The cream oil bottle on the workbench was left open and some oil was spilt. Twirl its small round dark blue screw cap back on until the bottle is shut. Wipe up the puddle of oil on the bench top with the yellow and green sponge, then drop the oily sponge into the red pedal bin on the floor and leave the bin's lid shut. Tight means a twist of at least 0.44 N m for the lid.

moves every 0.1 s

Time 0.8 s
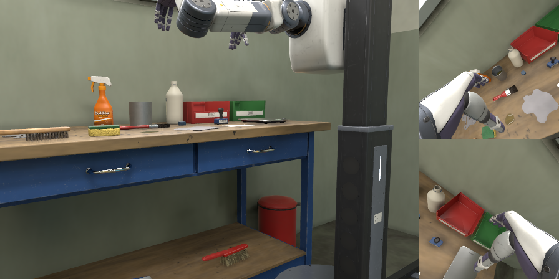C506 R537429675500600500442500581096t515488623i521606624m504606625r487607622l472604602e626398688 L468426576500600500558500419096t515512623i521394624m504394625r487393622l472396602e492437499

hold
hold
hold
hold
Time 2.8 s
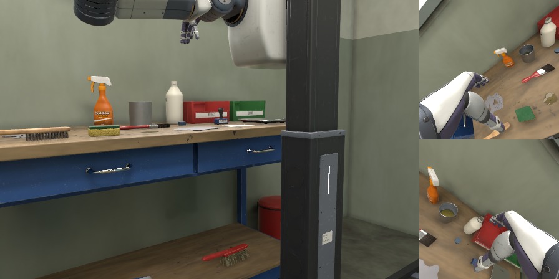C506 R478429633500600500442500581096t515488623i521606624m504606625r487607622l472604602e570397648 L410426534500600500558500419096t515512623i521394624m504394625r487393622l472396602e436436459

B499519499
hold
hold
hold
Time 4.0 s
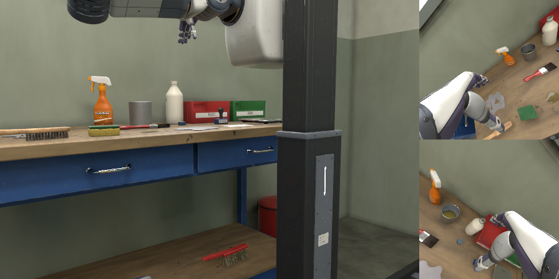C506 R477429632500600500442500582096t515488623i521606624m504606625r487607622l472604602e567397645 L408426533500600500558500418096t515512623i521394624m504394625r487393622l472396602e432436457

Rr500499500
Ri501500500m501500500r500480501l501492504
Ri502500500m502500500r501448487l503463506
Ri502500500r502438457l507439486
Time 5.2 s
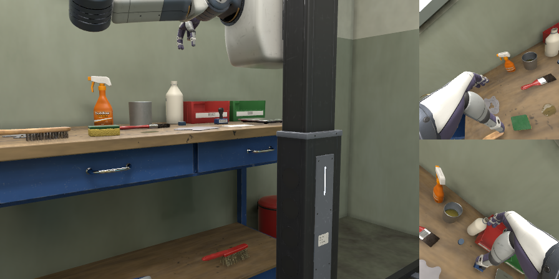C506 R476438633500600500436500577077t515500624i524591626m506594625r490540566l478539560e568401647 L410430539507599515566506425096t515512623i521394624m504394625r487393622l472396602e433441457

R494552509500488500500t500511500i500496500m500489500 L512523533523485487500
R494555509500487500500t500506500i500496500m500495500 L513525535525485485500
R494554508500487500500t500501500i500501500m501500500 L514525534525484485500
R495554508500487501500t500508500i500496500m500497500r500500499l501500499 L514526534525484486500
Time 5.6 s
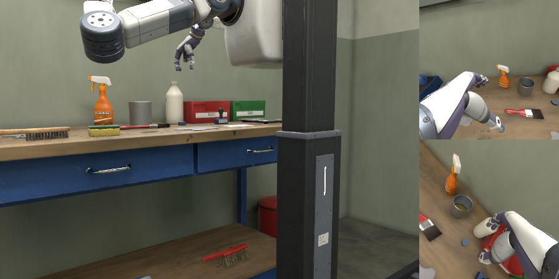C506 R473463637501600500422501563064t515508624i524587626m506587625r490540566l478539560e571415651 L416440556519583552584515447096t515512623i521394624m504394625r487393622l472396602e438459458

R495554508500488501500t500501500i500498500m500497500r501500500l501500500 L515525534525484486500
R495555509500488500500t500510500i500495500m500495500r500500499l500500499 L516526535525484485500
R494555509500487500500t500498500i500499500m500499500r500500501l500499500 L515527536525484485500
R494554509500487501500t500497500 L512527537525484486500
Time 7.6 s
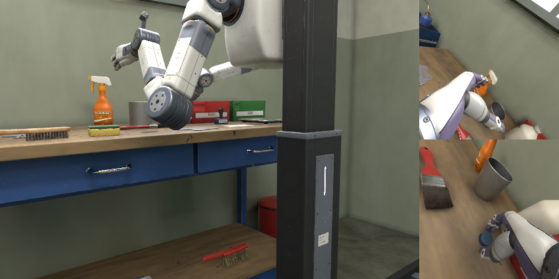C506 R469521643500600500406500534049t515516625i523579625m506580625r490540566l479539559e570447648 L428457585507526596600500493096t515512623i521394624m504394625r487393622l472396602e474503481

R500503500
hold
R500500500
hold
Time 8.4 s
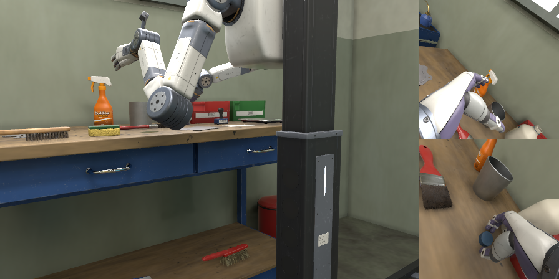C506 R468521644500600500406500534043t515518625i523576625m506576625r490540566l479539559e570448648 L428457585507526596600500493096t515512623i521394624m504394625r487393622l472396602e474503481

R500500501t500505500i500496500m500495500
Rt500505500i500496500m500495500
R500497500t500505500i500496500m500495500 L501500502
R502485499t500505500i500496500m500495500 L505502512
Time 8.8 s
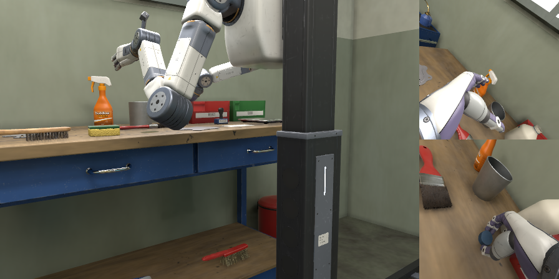C506 R468521644500600500406500534033t515523625i523572625m506571625r490540566l479539559e570448648 L428457585507526596600500493096t515512623i521394624m504394625r487393622l472396602e474503481

R504470500t500506499i500496500m500495500 L511504523
R506457502t500500499i500501500m500495500 L518505533
R510452505t501509498i500497499m500497499 L523505539e511510539
R517450508500502500500t502517496i499493498m500495497r500500497l500500497 L524506542e514508541
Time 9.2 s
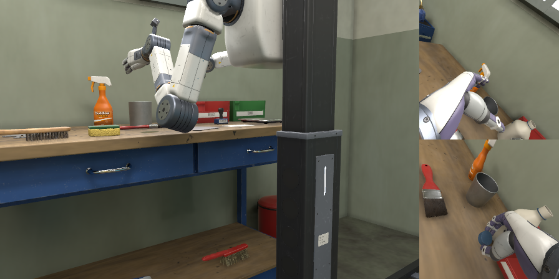C506 R472501645500600500406500535029t515525624i524570625m506568626r490540566l479539559e574438651 L436460601507526596600500493096t515512623i521394624m504394625r487393622l472396602e478507495

R523454511500505500500t502523494i499490498m500492496 L523507541e508504535
R529458514500506500500t501519495i499491498m500492497r500500497l501500497 L522510542e495499524
R534461515499507500500t501520494i499490498m500491497r500500497l501501498 L520513541e491496520
R535462515499507499500t501519494r500500497l501501498 L518517540e492496518
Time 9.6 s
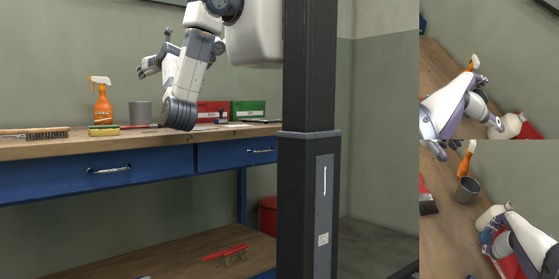C506 R483485651499600500410499543027t515527624i524571625m506568625r490540562l479540556e588428654 L444464617507526596600501493096t515512623i521394624m504394625r487393622l472396602e478507508

R535463515500507499500r500500497l500500498 L517521540e493496518
R535462516500508500500r500500497l500500498 L516523540e488494518
R535463516500508500500 L516522539e489494520
R534463515500507499500r500501498l500501498 L515522538e489493522
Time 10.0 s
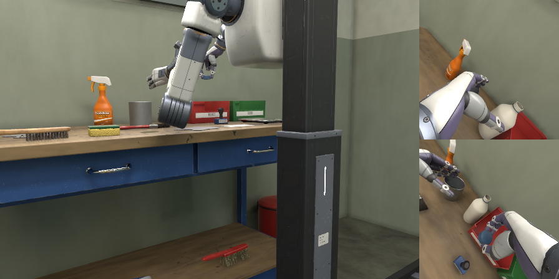C506 R501466659499600500416499554027t515527624i524571625m506568625r491540558l479540553e603420654 L452474637507526596600500493096t515512623i521394624m504394625r487393622l472396602e474505516

R533464514500506499500 L515521536e486490522
R527471512499505500500 L512517528e485490519
R519479508499504500500r499501499l500501499 L508512520e489492514
R509489504 L503506510e494496508
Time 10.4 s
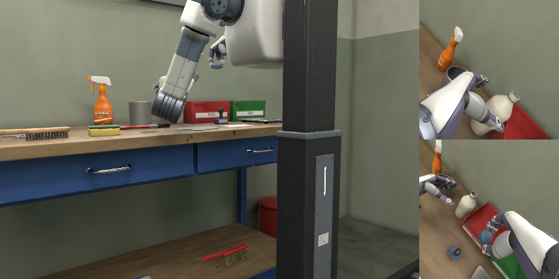C506 R511454663499600500420500560027t515527624i524571625m506568625r490541557l478542552e614415651 L456481648507526596600501493096t515512623i521394624m504394625r487393622l472396602e468501524

L501501503
Rr500501499
R500500500
L500501501
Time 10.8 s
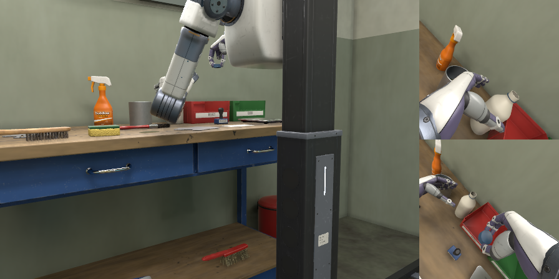C506 R511454663500600500420500560027t515527624i524571625m506568625r490542556l478542551e614415651 L456481649507526596600500493096t515512623i521394624m504394625r487393622l472396602e468501525

L501509510e499497506
L502517520e495493513
L502522526e499494518
L502522528e507496520
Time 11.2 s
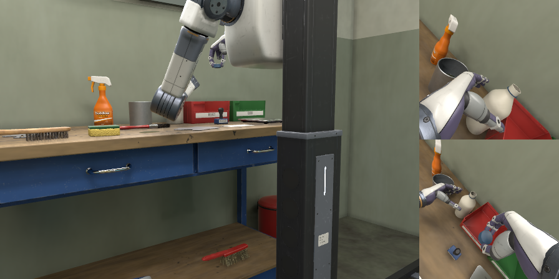C506 R511454663500600500420500560027t515527624i524571625m506568625r490542556l478542551e614415651 L457489658507526596600500493096t515512623i521394624m504394625r487393622l472396602e467499530

L502517526e510496520
L502511523e508495519
L502507520
L502505518
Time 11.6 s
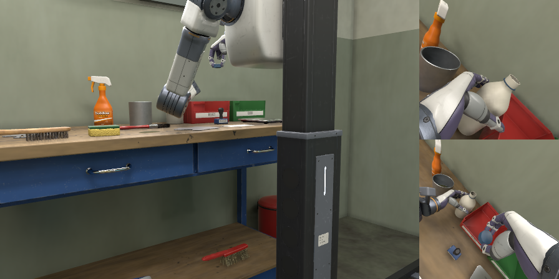C506 R511454663500600500420500560027t515527624i524571625m506568625r490542556l478542551e614415651 L458493668507526596600500492096t515512623i521394624m504394625r487393622l472396602e471497538

L501503511
hold
hold
hold
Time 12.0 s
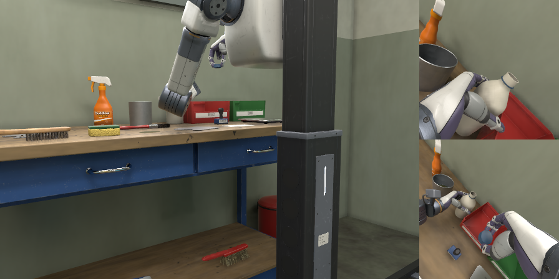C506 R511454663500600500420500560027t515527624i524571625m506568625r490542556l478542551e614415651 L458494670507526596600500493096t515512623i521394624m504394625r487393622l472396602e472496541

L500500500
hold
Rt503522493i498487497m499489496r500501500 Lt500496501i500505501m500505500r500505500l500503502
Rt503524493
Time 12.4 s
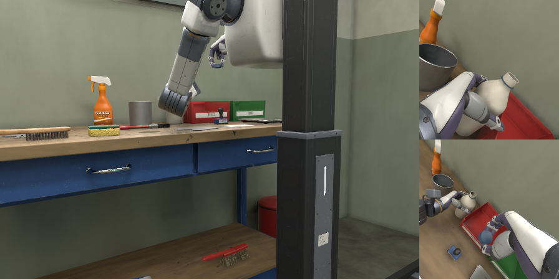C506 R511454663500600500420500560027t515527624i524571625m506567625r490543556l478542551e614415651 L458494670507526596600500493096t515510624i521398625m504397625r488396622l472397603e472496541

R500500500i498486497 Lt500496501i500507501m500505500r500505500l500503502
Rt502524492i499486496 Lt500493500i500506500m500505500r500505500l500504502
Lt500494500m500505500r500505500
Lt500495500i500504500m500505500r500505500l500503501
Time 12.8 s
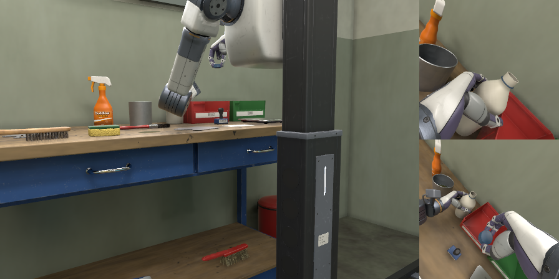C506 R511454663500600500420500560026t515527624i524570625m505567625r490543556l478542551e614415651 L458494670507526596600500493084t515502624i521404625m504403625r488403622l472402605e472496541

Lt500495500i500499500m500505500r500505500
Lt500494500m500505500r500505500l501500500
Lt500495500m500505500r500505500l501509503
Lt500495500i500504500m500501500r500501500l500507503
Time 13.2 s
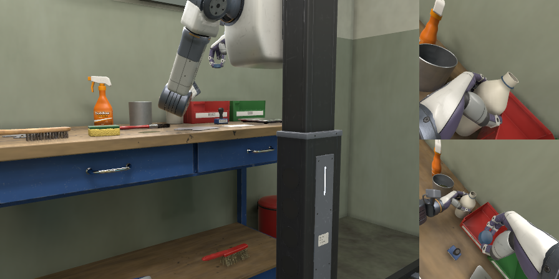C506 R511454663500600500420500560026t515527624i524570625m505567625r490543556l478542551e614415651 L458494670507526596600500493080t515499624i521403625m504406625r488406621l473405607e472496541

Lt500484501i500509501m500503500r500502500l500504502
Lt501474500i500513501m500506500r500504500
R495500502 L501495498t501472499i500512501m500507500
R487500506500499500500 L502486495t501472498i500514501m500509500r500505501l500501500
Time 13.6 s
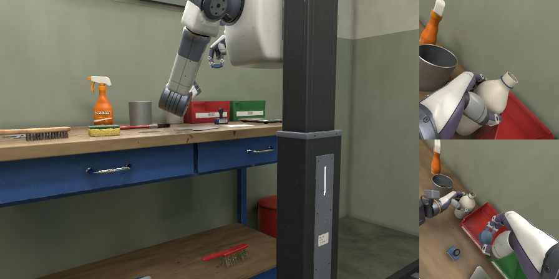C506 R510454664500600500420500560026t515527624i524570625m505567625r490543556l478542551e614415651 L458493669507526596600500493075t514496625i521407625m504406625r487406621l472409608e472496541

R477500508500497500500 L507482488500503499500
R470500509501495500500 L514487478500507500500e487504480
R469501499501493500500 L520494469500510500500e484506470
R472503484500492500500 L524497464500512500500e485507464
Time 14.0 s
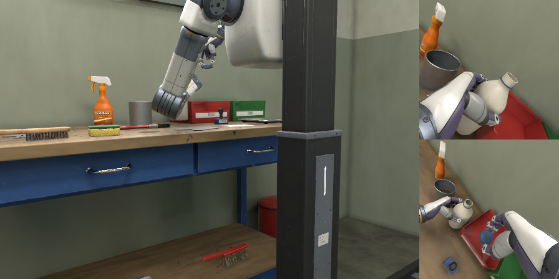C506 R497455665500600500415500553026t515527624i524570625m505567625r490543556l478542551e603415653 L465488659518526595598500482075t514496625i521407626m504407625r487406622l472409608e468498533

R477504472500491500500 L527498461501512500500e485506462
R481504467501491500500 L528498461501512500500e485503462
R483505465500492501500 L526498464500512500500e485500465
R483505465500492501500 L523499468500511500500e486498469
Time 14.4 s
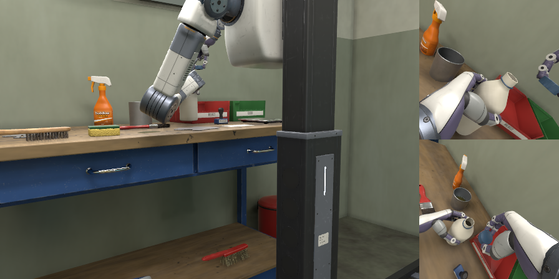C506 R489457651500600500409500541026t515527624i524570625m505567625r490543556l478542551e594415654 L478488642534526590594500465074t514496625i521407626m504407625r487406622l472409608e462500516

R484505467500492500500 L516503476500508500500
R485505469500492500500 L510507485500505500500
R487504473500493500500 L505510493
R490502480499495500500 L501513498
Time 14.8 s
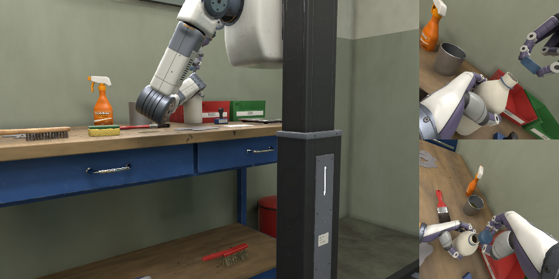C506 R483459638500600500405500531026t515527624i524570625m505567625r490543556l478542551e587415654 L482492637540526588591500459074t514496625i521407626m504407625r487406622l472409608e461500509

R494502488499497500500 L500511500
hold
hold
hold
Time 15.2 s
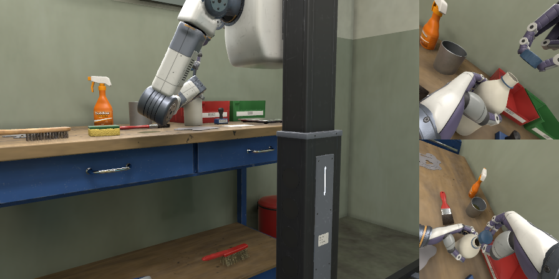C506 R482459636500600500404500529026t515527624i524570625m505567625r490543556l478542551e585416654 L482494637540526588591500459074t515496625i521407626m504407625r487406622l472409608e462501508

R500500500 L499501500500500500500
L499501500
hold
R500504501
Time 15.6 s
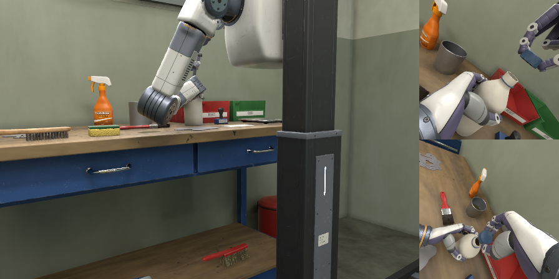C506 R482459636500600500404500529026t515527624i524570625m505567625r490543556l478542551e585416654 L482494637540526588591500459074t517497625i521407626m504407625r487407622l472409608e462501507

R501513502
R502519502
R502518502
R501513501
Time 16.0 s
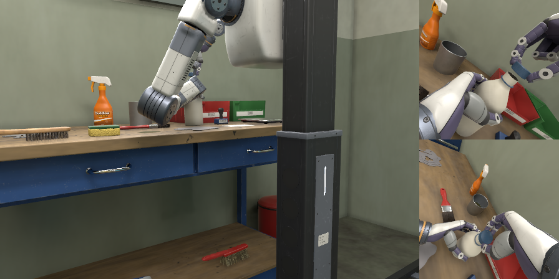C506 R483466637500600500404500529026t515527624i524570625m505567625r490543556l478542551e586419654 L482494637540526588591500459074t517497625i521407626m504407625r487407622l472409608e462501508

R500507501
hold
Lt498473498i499513501r501503500
hold
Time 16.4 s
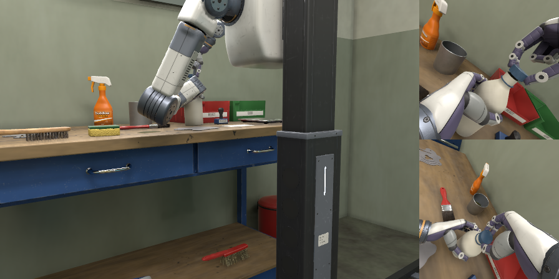C506 R483468637500600500404500529026t515527624i524570625m505567625r490543556l478542551e586420654 L482494637540526588591500459075t517497625i521407626m504407626r488407622l472409608e462501507

hold
R499501500
R498502501i497485496m501489496
R498504501 Lt497473498
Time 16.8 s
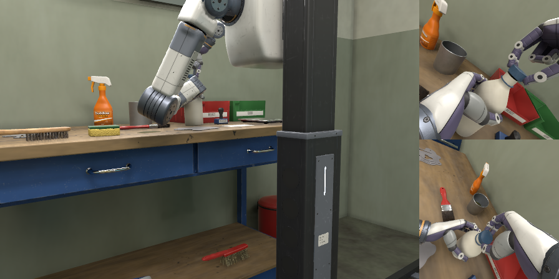C506 R482468637500600500404500529027t515527624i523570625m506567625r490543556l478542551e586420654 L482494637540526588591500459075t517497625i521407626m504407626r488407622l472409608e462501508

R499505501
R500505500
R500505500
R500505500
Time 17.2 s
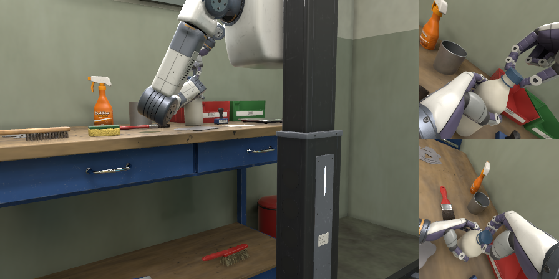C506 R482470637500600500404500529027t515527624i523570625m507567625r490543556l478542551e586421654 L482494637540526588591500459075t516497625i521407626m504407626r488407622l472409608e462501508

R499505501
R499504501 Lt497473498r500504500
R500504500
R500503500
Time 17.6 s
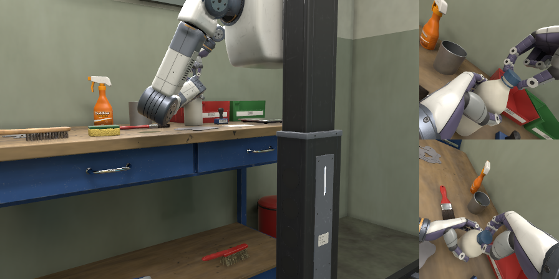C506 R482472637500600500404500529026t515527624i523570625m507567625r490543556l478542551e586422654 L482494637540526588591500459075t515497625i521408626m504407626r488407622l472409608e462501508

hold
hold
R499501500t501512497i499493498m500495498
R499500500t500501500i500500501m500500501
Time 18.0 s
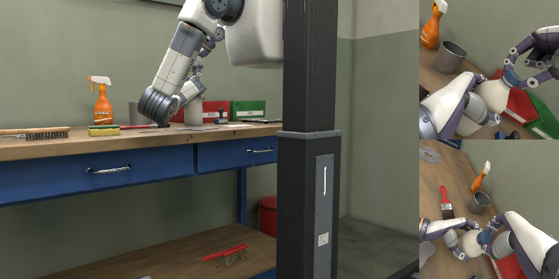C506 R482472637500600500404500529027t515527624i523570625m507567625r490543556l478542551e586422654 L482494637540526588591500459075t515497625i521408626m504407625r488407622l472409608e462501508

Rt500498500i500502500m500502500
Rt500496500i500504500m500504500
R499500500t500492500i500507500m500507500r500499502l500499501
R497500499i500506500m500508500r500500504l500500503
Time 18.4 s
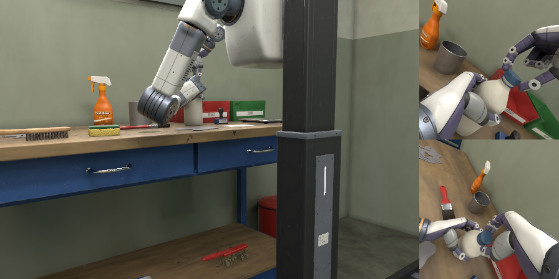C506 R482472637500600500404500529037t515522625i523575625m507572625r490543557l478542551e585422654 L482494637540526588591500459075t515497625i521408626m504407625r488407622l472409608e462501507

Rt500496500i500501500m500504500r500499504l500499503
Ri500498500r500497504l501497504
Rr500498504l501498504
Rr500498503l501499504
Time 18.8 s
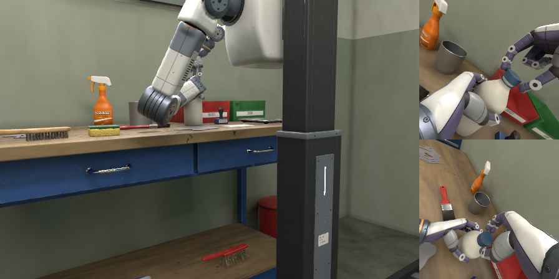C506 R482471637500600500404500529043t515518625i523576625m507576625r490540563l479539557e585422654 L482494637540526588591500459075t515497625i521408626m504407625r488407622l472409608e462501507

Rt500506500i501495500m500495500r500500504l500500503 Lt498467496i500516500m501510499r500505500
Rt500505500l500500502 Lt500452490i500524499m501514498r500507500
Rt500505500i500495500m500495500 Lt500450489i500525499
Rt500501500i500495500m500495500 Lt500449488i500525499m500515499r500508500l500501501
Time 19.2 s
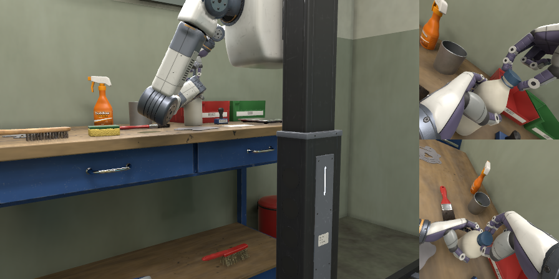C506 R482471637500600500404500529033t515522625i524570625m507570625r490540566l479539559e585422654 L482494637540526588591500459073t515496625i521408626m504408625r488407621l472409608e462501507

Rt500499500i500495500m500495500
Ri500497500m500495500
Rt501509498i499495499m500497499
Rt503527492i498487496m499489495r500501498l500500498
